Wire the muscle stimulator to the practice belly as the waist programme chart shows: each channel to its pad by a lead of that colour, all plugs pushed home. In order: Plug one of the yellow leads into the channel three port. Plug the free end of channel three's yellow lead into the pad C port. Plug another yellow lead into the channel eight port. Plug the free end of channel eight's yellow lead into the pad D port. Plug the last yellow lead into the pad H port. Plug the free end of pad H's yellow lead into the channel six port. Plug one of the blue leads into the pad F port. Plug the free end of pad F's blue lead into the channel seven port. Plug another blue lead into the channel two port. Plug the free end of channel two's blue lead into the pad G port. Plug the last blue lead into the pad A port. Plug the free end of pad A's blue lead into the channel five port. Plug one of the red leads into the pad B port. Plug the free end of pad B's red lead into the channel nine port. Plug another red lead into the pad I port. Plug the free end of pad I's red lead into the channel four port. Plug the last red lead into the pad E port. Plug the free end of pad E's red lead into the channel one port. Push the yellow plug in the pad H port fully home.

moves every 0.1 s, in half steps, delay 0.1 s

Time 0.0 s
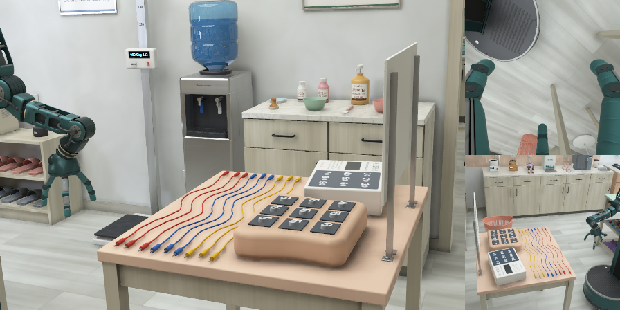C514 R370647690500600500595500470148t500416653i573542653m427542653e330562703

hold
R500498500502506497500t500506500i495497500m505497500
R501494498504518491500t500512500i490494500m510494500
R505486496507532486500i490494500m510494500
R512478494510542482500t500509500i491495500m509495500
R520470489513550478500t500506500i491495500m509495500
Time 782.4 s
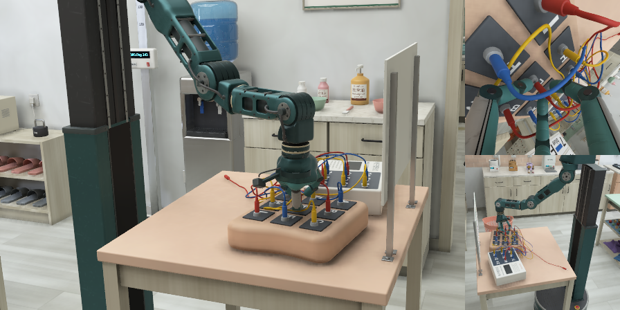C514 R535613591511576564514435574028t500475653i518511653m482510653e488550618

Rt500506500
Rt500502499i495497500m505497500
Ri495497500m505497500
Ri495497500m505497500
Ri495497499m505497499
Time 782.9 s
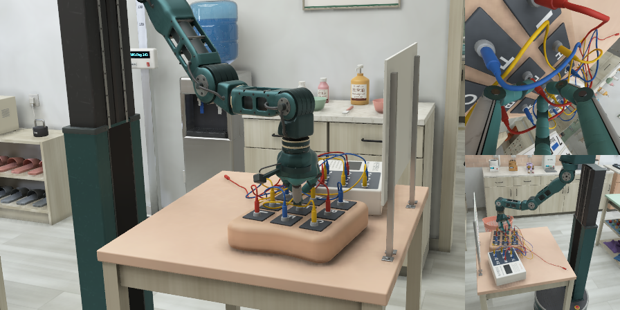C514 R535612592511576564513435574016t500477653i512507653m489506653e488551618

Ri495497500m505497500
Ri495497500m505497500
Rm501500500
Rt500505498i495497497m505497497
Rt500512496i488493492m513493492
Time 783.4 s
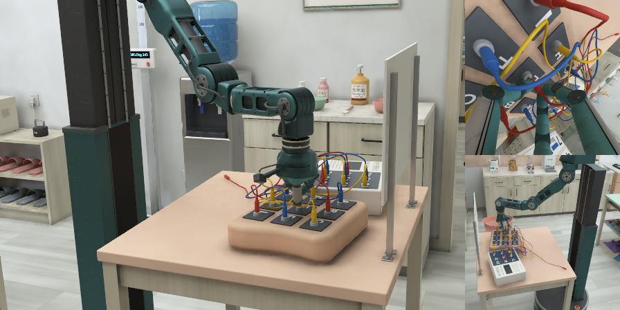C514 R535612592511576565513435574010t500477653i507504654m493504654e488550618

Rt500517493i482490487m519489487
Rt500518492i481489486m520488486
hold
hold
hold
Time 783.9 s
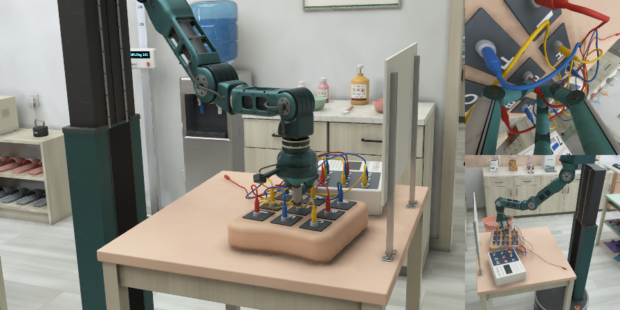C514 R535612592511576564513435575005t500478653i505503652m496503652e488550618

hold
R501502506
R500504507
R500510507
R499516509
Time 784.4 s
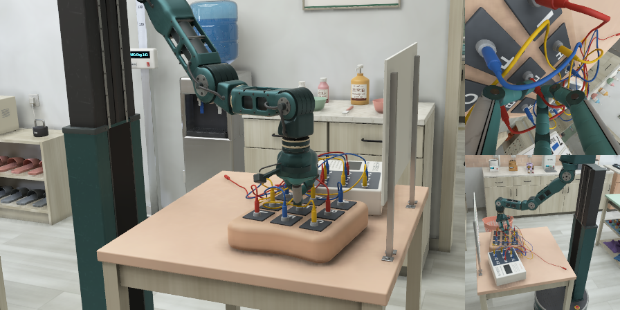C514 R535612592511576564513435575004t500479652i505503651m496503652e488550618

R500520510
R500524510
R500528510
R499528512
R500524510
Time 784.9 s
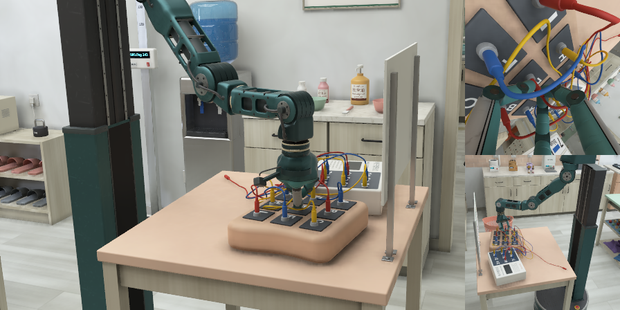C514 R535614592512576564513435575004t500479652i505503651m495503652e488550618

R500522507
R500514507
R500508507
R500508507
R500508507
